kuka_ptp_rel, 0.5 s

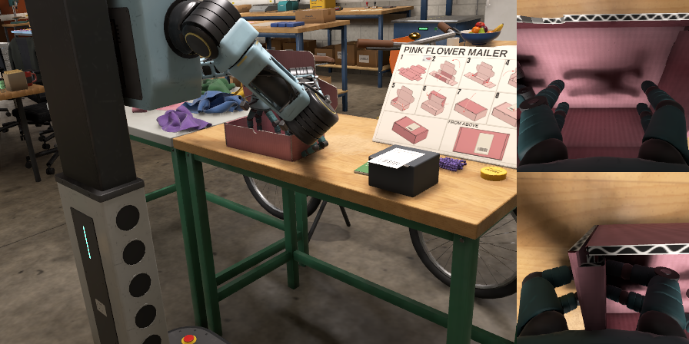R joints 34 27 -50 96 42 -99 -43, 446 -128 816, 0 -1 -100, 0 100 -1, 4, tips 19 -12 107, 19 8 107, -19 8 107, -19 -12 107. L joints 54 18 -70 91 50 -94 -25, 468 30 861, 12 -1 -99, 0 100 -1, 104, tips 19 60 131, 19 -60 131, -19 -60 131, -19 60 131. Torso joints 722. Base. Camera -577 -1012 1282, 64 68 -35, 71 -71 -7

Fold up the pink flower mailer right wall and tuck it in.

R: PTP_REL {A1 -0.31, A2 0.09, A3 -0.22, A4 1.57, A5 -0.42, A6 -0.68, A7 1.09}
R: GRIP(0.0)
L: PTP_REL {A1 -0.38, A2 1.22, A3 0.15, A4 2.29, A5 -0.10, A6 -0.34, A7 0.78}
L: GRIP(103.8)
SET_base({forward 70.6, left -54.6, turn_left -2.06})
